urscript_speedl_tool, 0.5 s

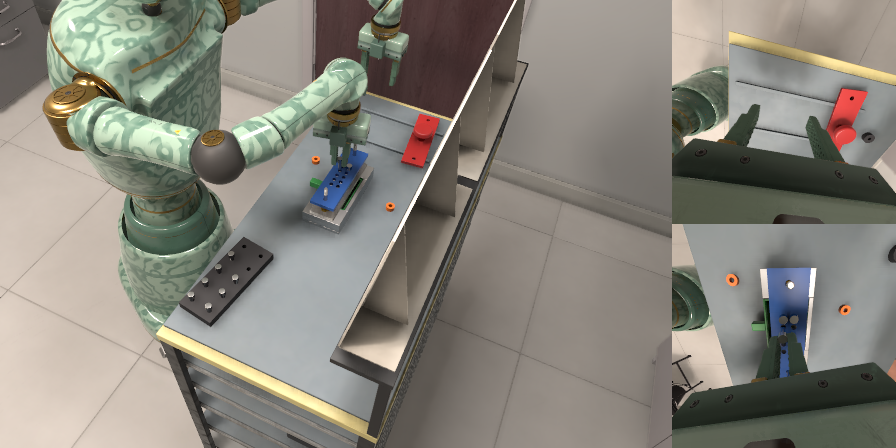R 47 861 888, 0 100 0, 98 0 -22, 12. L 146 855 1187, -1 100 -1, 91 1 -42, 65. Base. Camera 984, 3 77 63, 100 -4 0

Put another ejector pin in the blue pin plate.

speedl(in_tool([0.001, 0.002, 0.007, 0.00, 0.01, 0.02]), a=5) # right
rq_move(234) # right
speedl(in_tool([0.000, 0.000, 0.000, 0.00, 0.00, 0.00]), a=5) # left
rq_move(103) # left
set_base([0.000, 0.000, 0.000])
